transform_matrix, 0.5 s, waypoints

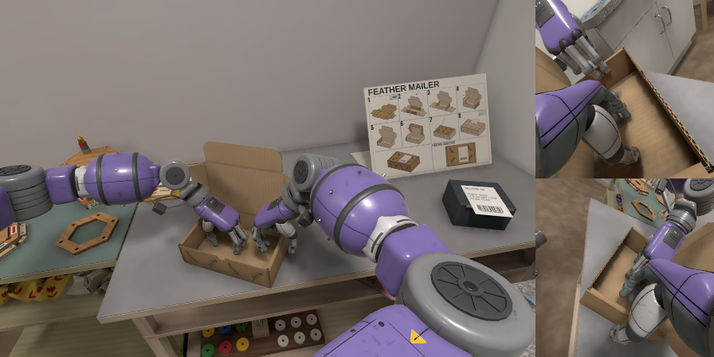R 538 -127 69, 1 -12 -99, -1 99 -12, 47, tips 15 15 124, 24 77 126, 6 77 125, -10 42 74. L 545 19 18, 1 0 -100, -4 100 0, 47, tips 15 -16 124, 24 -77 126, 6 -78 126, -10 -40 67. Base. Camera 146 -297 558, 75 34 -57, 37 -93 -7
right matrix: -1.000 -0.006 0.008 0.538 -0.007 0.993 -0.117 -0.127 -0.007 -0.117 -0.993 0.069; gripper: 0.047; thumb: 0.015 0.015 0.124; index: 0.024 0.077 0.126; middle: 0.006 0.077 0.125; ring: -0.010 0.042 0.074
left matrix: -0.999 -0.044 0.005 0.545 -0.044 0.999 0.000 0.019 -0.005 0.000 -1.000 0.018; gripper: 0.047; thumb: 0.015 -0.016 0.124; index: 0.024 -0.077 0.126; middle: 0.006 -0.078 0.126; ring: -0.010 -0.040 0.067
base: 0.000 0.000 0.000

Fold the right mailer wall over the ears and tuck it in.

right matrix: -1.000 -0.008 0.002 0.542 -0.009 0.990 -0.141 -0.152 -0.001 -0.141 -0.990 0.079; middle: 0.007 0.077 0.125; ring: -0.010 0.040 0.066
left matrix: -0.999 -0.041 -0.003 0.542 -0.042 0.999 0.034 0.023 0.002 0.034 -0.999 0.004; gripper: 0.046; thumb: 0.016 -0.016 0.124; index: 0.024 -0.075 0.125
